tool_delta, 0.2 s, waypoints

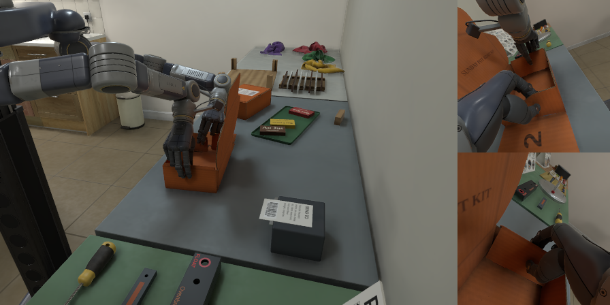R -121 479 762, 7 98 -18, -17 -16 -97, 19, tips 15 32 122, 24 66 126, 6 66 126, -11 47 61, -22 42 51. L -97 491 983, -28 90 -34, -1 35 93, 0, tips 14 -41 123, 24 -53 126, 9 -54 127, -10 -43 55, -22 -42 50. Base. Camera 539, 0 48 88, 100 1 0

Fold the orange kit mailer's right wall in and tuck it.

R500500500500500500485t499505499i499499499m500499500r500500500l501499500 L503508516499503499500t502490497i497509497m497510495r500500500l500500500 B500500500
